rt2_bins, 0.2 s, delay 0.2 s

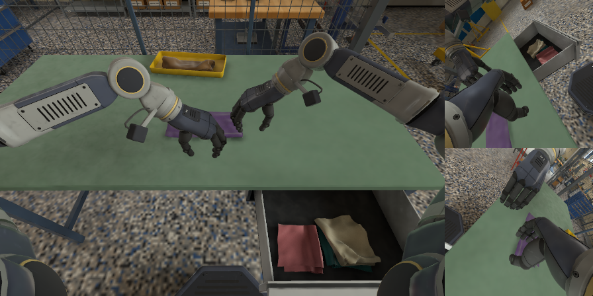R 499 -81 962, 0 2 -100, 0 100 2, 46, tips 15 16 124, 21 77 125, 4 77 125, -13 77 122, -27 79 109. L 411 50 962, 0 -2 -100, 0 100 -2, 45, tips 15 -16 124, 21 -77 125, 4 -77 125, -12 -78 122, -28 -79 109. Base. Head 0 52. Camera 110 2 1369, 61 0 -79, 0 -100 0

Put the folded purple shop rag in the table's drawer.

0 128 128 128 128 128 128 133 128 128 128 128 128 128 128 128 128 128 128 128 128 128 128 128 128 128 128 128 128 134 128 128 128 128 128 128 128 128 128 128 128 128 128 128 128 136 151 128 128 128
